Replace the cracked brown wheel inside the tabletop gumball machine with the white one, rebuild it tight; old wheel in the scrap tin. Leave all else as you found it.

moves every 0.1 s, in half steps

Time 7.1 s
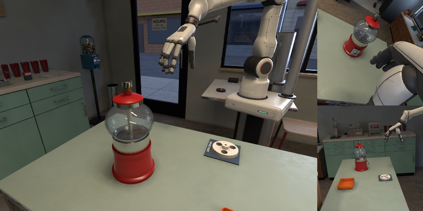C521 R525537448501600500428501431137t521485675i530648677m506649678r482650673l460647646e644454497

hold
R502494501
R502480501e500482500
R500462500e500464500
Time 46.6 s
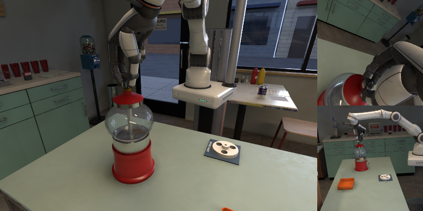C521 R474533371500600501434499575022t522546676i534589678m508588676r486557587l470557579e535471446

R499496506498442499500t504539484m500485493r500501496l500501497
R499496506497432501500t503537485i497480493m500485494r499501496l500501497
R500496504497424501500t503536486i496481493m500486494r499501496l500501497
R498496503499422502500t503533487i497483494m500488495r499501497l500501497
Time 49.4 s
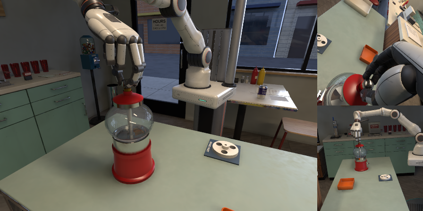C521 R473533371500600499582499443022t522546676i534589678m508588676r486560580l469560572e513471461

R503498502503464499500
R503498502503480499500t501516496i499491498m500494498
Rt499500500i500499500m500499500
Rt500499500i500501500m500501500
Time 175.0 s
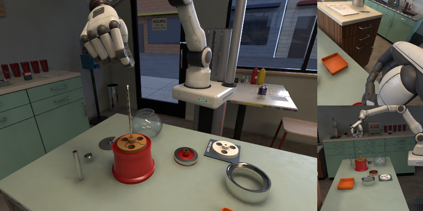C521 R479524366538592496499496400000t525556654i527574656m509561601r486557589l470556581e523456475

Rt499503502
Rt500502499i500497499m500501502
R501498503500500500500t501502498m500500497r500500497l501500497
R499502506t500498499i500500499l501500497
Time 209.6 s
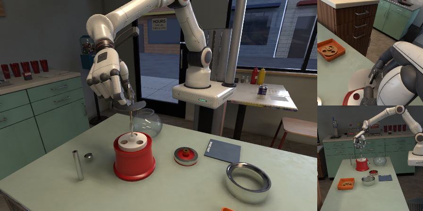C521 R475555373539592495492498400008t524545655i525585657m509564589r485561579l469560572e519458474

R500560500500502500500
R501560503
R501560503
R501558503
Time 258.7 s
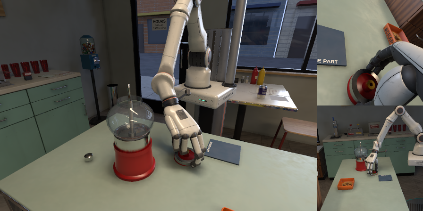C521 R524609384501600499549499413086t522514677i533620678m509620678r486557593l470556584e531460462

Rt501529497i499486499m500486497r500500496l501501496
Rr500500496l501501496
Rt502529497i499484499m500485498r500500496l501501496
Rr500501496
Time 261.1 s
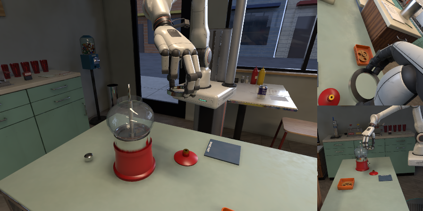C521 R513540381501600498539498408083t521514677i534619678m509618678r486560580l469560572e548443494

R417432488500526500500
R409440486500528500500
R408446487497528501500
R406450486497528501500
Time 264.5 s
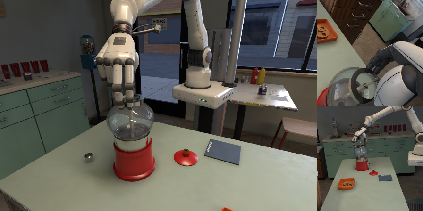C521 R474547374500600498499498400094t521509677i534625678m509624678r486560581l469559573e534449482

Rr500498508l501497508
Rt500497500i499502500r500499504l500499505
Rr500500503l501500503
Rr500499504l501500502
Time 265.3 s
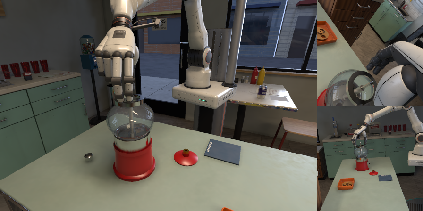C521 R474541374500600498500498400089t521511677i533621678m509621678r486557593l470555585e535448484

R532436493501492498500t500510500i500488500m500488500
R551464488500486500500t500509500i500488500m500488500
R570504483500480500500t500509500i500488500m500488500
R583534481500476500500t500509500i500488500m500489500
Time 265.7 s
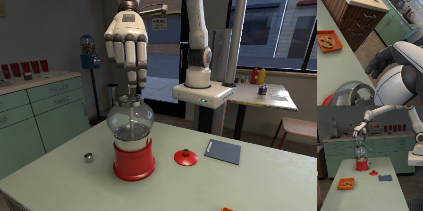C521 R484533371500600498510498400062t521522677i533606678m509605678r486557594l470555585e539447485

R589552490500476500500t500510500i500495500m500494500
R591558503501474498500t500505500m500499500
R588560519499474497500t501505499i500495499m500496499r500500499l501500499
R583560533498474499500t500501500i500498500m500499500r500500501
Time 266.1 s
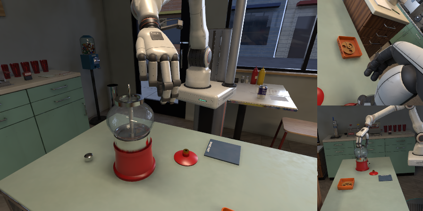C521 R504545371500600499529499404047t521531677i533599678m509599678r486557593l470555585e542446485

R578562546498474499500t500502500i500499500m500498500r500500501
R570564550499476497500t501513498i500496499m500495498r500500498l500501498
R559576546500482496500t500502500i500501500m500501500r500499500l500500501
R543588537501486498500t500499500i500501500r500500501l500500501
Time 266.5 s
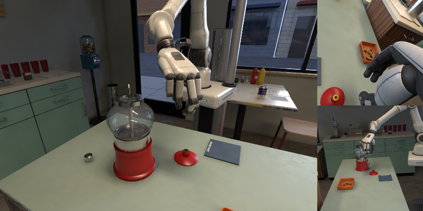C521 R519560381501600498545498411035t522540676i533596677m509595677r486557593l470556583e545445487

R529598526501490498500t499495501r500500501
R514604515m500501500
R505606508
R501602503
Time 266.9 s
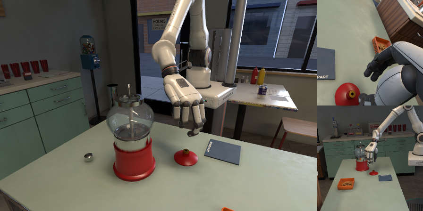C521 R524583385502600499549498413043t521535677i533598678m509598678r486557594l470555585e540449478

R499584502
R499560502
R499532502
R498510503
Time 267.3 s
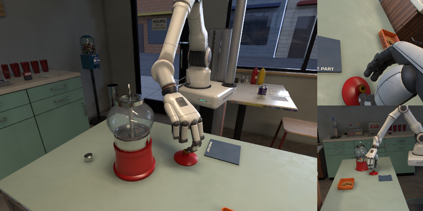C521 R524597384502600499549498413043t521534677i533598678m509598678r486557594l470555585e535454469

hold
R499496502499498502500
hold
hold
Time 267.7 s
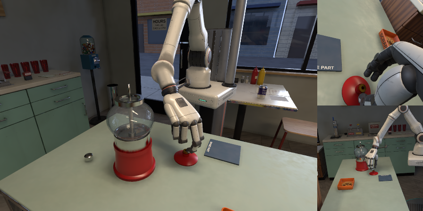C521 R523597385501600499549498413043t521534677i533598678m509598678r486557594l470555585e535454469

R501510503
R501522503
R502528501
R500526500
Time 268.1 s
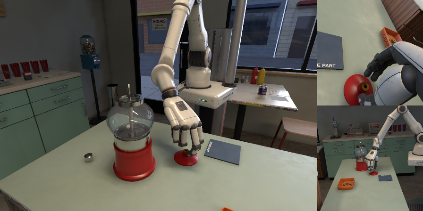C521 R524602385501600499550498413043t521534677i533598678m509598678r486557594l470555585e533456467

R499522502
R500516504t500503500i500498500m500498500
R501510503t500505500i500496500m500495500
R501506503t500505500
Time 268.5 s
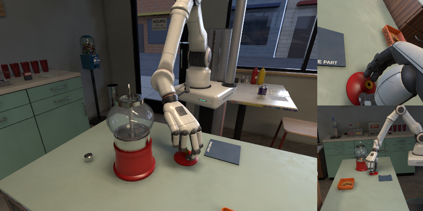C521 R524606385501600499550498413038t521537677i533596678m509596678r486557594l470555585e532458464

Rt500505500i500496500m500495500
Rt500504500i500496500m500495500
Rt500504500i500496500m500495500
Rt500504500i500496500m500495500
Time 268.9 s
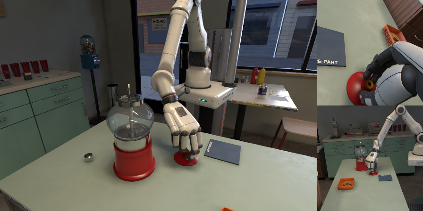C521 R524606384501600499549498413027t522543677i533591678m509590678r486557594l470555585e532458464

Rt500504500i500496500m500495500
Rt500505500i500496500m500495500
Rt499500500i500496500m499500500
Rt500502499i500501500m500499499
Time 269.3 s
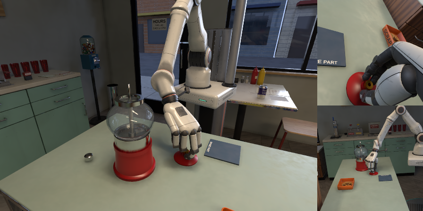C521 R524606384501600498550498413022t521543677i534586678m509587678r486557594l470555585e532458464

Rt501513496i499496498m500494497r500500498l500500498
Rt502524493i498491497m500489496r500500496l501500496
Rt503531489i498486495m499485494r500500496l501501496
Rr500500496l501501496
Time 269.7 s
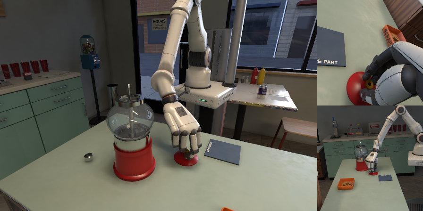C521 R523606385501600498550498413018t522547676i534586677m509586677r486557590l470556581e532458464

Rr500500496l501501496
Rr500501496
R501496503r500501496l500501497
R501486503r500501496l500501497
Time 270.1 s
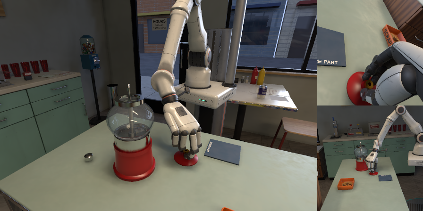C521 R524606385501600498550498413018t522547676i534586677m508586678r486558585l470558576e532458464

R499470502
R500448500t502528490r499501497l500501497
R501430503
R501412503r500502498l500501498
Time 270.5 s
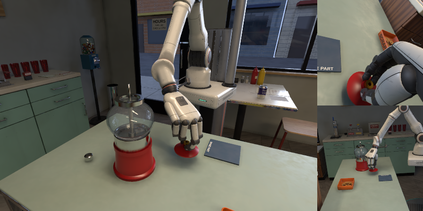C521 R524596384501600498549498413018t522547676i534586677m508586678r486558581l469559573e535453470

R501400503
R501396503501500498500r500502498
R499392502
R495394501501502498500
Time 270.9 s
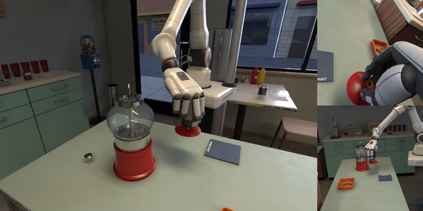C521 R523572384501600498549497413018t522547676i534586677m508586678r486560580l469559572e542447483

R493394500
R482394499500506500500
R470400496502510501500
R455406494503512499500
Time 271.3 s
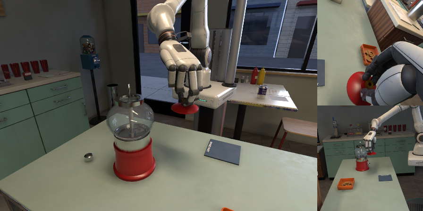C521 R519550383501600498544498410018t522547676i534586677m508586678r486560579l469559572e548443492

R442412492501516498500
R433422488500520500500
R425430489502524501500
R419432487502526501500
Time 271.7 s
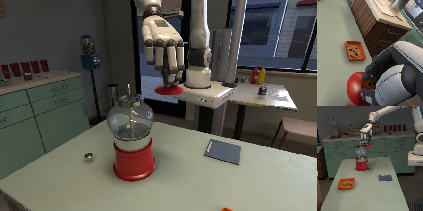C521 R503533380501600499529499404018t522547676i534586677m508586678r486560579l469559572e547443493

R418436486499526502500
R418438486499524502500
R419442487501524503500
R424450488501524503500
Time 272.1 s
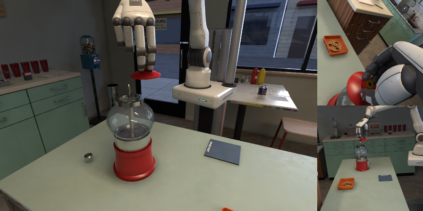C521 R485521376501600499511499401018t522547676i534586677m508586678r486560579l469559572e542445490

R433466491498522503500
R450496494498516503500
R465522496499510502500
R482534499499506502500
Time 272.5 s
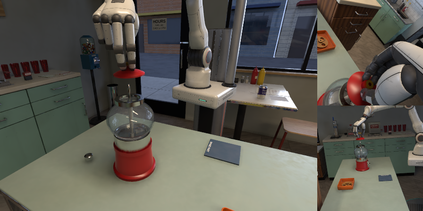C521 R475521374500600499500499400018t522547676i534586677m508586678r486560579l469559572e538447486

R495532501
R501516503
hold
R501498503
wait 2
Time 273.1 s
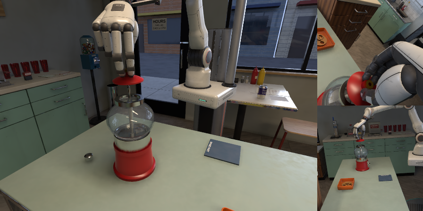C521 R474526374499600499499499400018t522547676i534586677m508586678r486560579l469559572e537447486

hold
R501502503499500502500
R502508504496500502500
R502510504
R501508503
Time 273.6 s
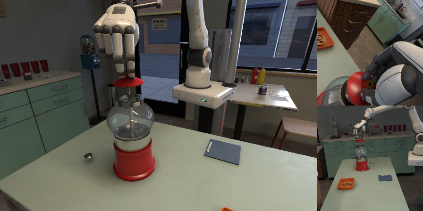C521 R475527374499600497499497400018t522547676i534586677m508586678r486560579l469559572e538446487

R499508502
R501508503
R502506504
R501506503
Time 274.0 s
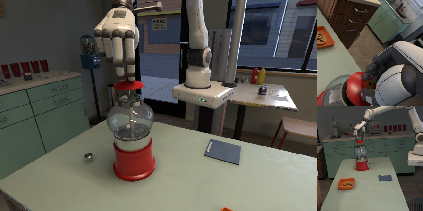C521 R474530374499600497499497400018t522547676i534586677m508586678r486560579l469559572e538447486

hold
R501500503
hold
hold
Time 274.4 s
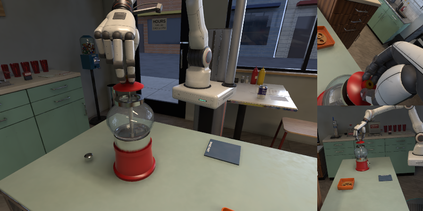C521 R474531374499600497499497400018t522547676i534586677m508586678r486560579l469559572e538447486

R501506503
R501516503
R501520503
R501516503
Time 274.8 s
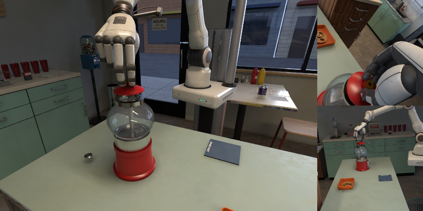C521 R474533374499600497499497400018t522547676i534586677m508586678r486560579l469559572e537447486

R501516503
R501518503
R501518503
R501514503
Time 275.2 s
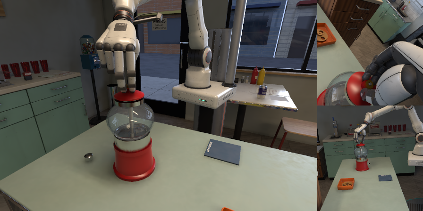C521 R474538374499600497499497400018t522547676i534586677m508586678r486560579l469559572e537447485

R501506503
R501500503
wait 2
Rt501514496i498493498m500492497
Rt500499500i500499500m500499500
Ri500501500m500501500
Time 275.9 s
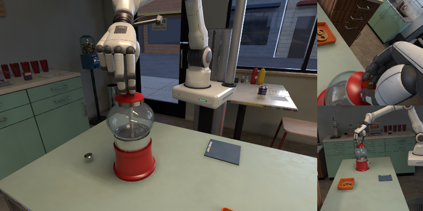C521 R474539374498600497499497400019t522546676i534586677m509586678r486560579l469559572e536447485

Rt500499500i500502500m500502500
Rt500499500i500502500m500502500
Rt500498500i500503500m500503500
Rt500492500i500509500m500509500r500500504l501498504
Rt500491500i500509500m500509500r500498505l500498505
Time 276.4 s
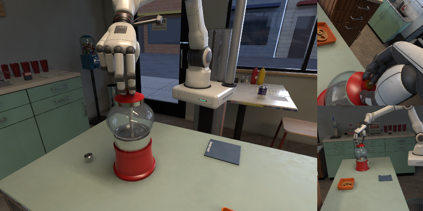C521 R474539374498600497499497400029t521541677i534591678m509592678r486560580l469559573e536447485

Rr500496506l501497505
Rr500498507l501498506
Rl500500505
Rr500500506l500500504
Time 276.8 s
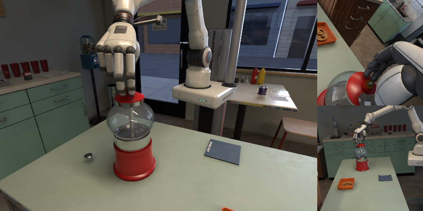C521 R474539374498600497499497400042t521535677i534598678m509598678r486557589l470556581e536447485

R501488503r500500503l500500503
R499470502r500500503
R489460498500502500500l501500502
R474464494500504500500
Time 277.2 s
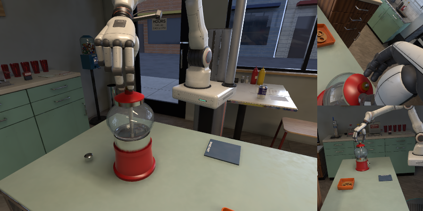C521 R474535374498600497499497400042t521534677i534598678m509598678r486557593l469556584e537447485

R453486489501506498500
R437514484501510498500
R426538484501512498500
R419552487500512500500
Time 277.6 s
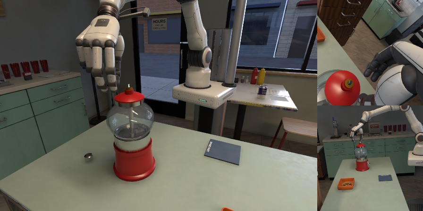C521 R461536370500600499492499400042t521534677i534598678m509598678r486557594l470556585e529452479

R417558500500514500500
R419560515500514500500
R422560531499514502500
R426558542499514502500
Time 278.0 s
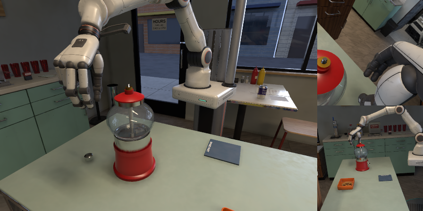C521 R443550372501600500482500402043t521534677i534598678m509598678r486557594l470556585e518459474

R434564549501512503500
R445572546502510501500
R457582537500508500500
R470592527499506502500
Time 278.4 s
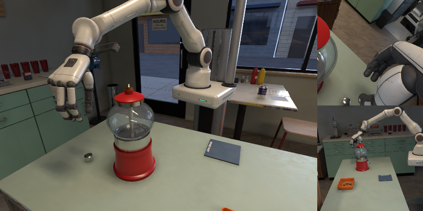C521 R431565381502600500475501403043t521534677i534598678m509598678r486557594l470556585e510464473

R483600518501504503500
R496600507
R501598503
R503592502
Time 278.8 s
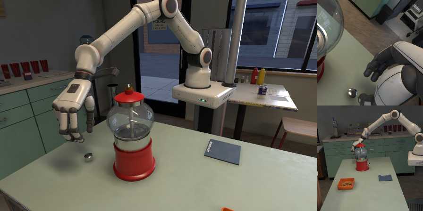C521 R428585383501600501473501404043t521534677i534598678m509598678r486557594l470556585e504471470

R503578502
R503554499
R503530499
R502510501
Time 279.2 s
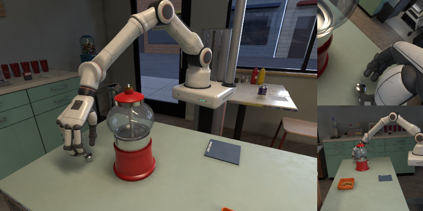C521 R428601383501600501473501404043t521534677i534598678m509598678r486557594l470556585e501477467

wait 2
R502498501
hold
R503498499
hold
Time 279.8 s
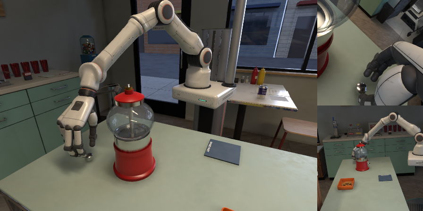C521 R428601383500600501473501404043t521534677i534598678m509598678r486557594l470556585e501477467

hold
hold
R502510504
R502522504
R502530504
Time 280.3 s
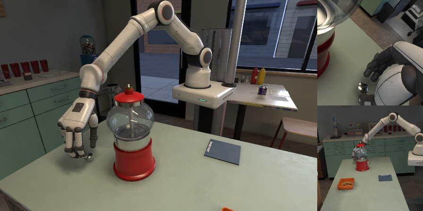C521 R429603383500600501473501404043t521534677i534598678m509598678r486557594l470556585e500478467

R502526501
R502522501
R502516501t500503500i500499501m500497500
R501510503t500505500i500496501m500495500
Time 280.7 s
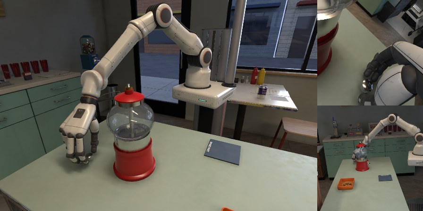C521 R429609383501600501473501404042t521535677i534598678m509597678r486557594l470556585e499481466

R501504503t500505500m500495500
R500500500t500504500i500493500m500495500
Rt500504500i500493500m500495500
R502498501t500504500i500493500m500495500
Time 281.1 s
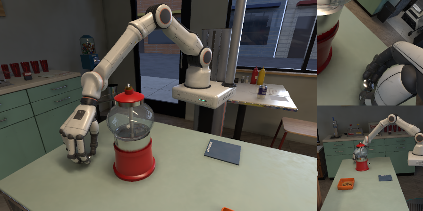C521 R429610383500600501473501404028t522541677i534590679m508590678r486557594l470556585e498481465

Rt500504500i499493500m500495500
Rt499500500i499497499m500499500
Rt500508498i499495498m500497498r500500498l500500499
Rt502518495i499492497m500493497r500500496l500500496
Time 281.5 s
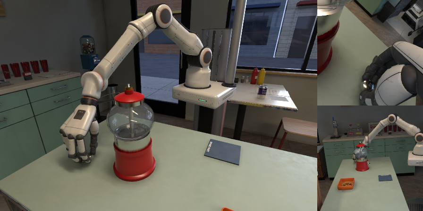C521 R429610383500600501473501404025t521541677i534587679m508588678r486557594l470556585e498481465

Rt503524493i498489497m500490496r500500496l501500496
Rt502522493i498489496r500500496l501501496
Rt502522493i498488496m500489495r500500496l501501496
Ri498487496r499500496
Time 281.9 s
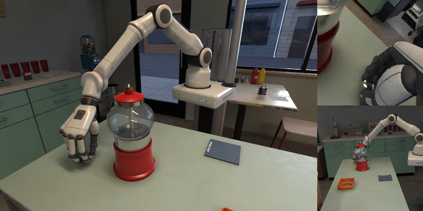C521 R429610384500600501473501404022t521544676i534586678m509587678r486557588l470556579e498481465

Rr499501496l500501497
R502496501m499489496r500501496l500501497
R502484501
R502468501r500501497l500501497
